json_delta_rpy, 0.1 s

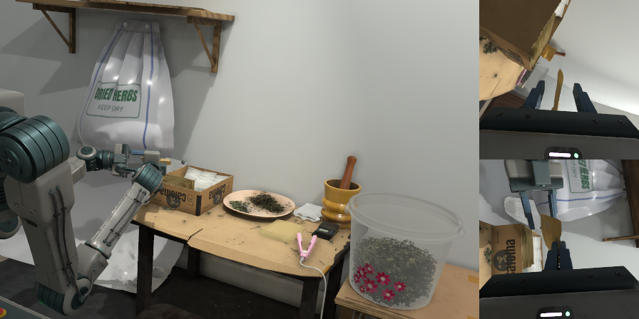R 673 -97 198, 86 50 0, 0 0 100, 2. L 747 -23 158, 50 -87 0, 40 23 89, 50. Camera -548 -956 623, 88 40 -26, 44 -90 9

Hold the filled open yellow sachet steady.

{"right": {"grip": 0.00}, "left": {"grip": 0.10}}
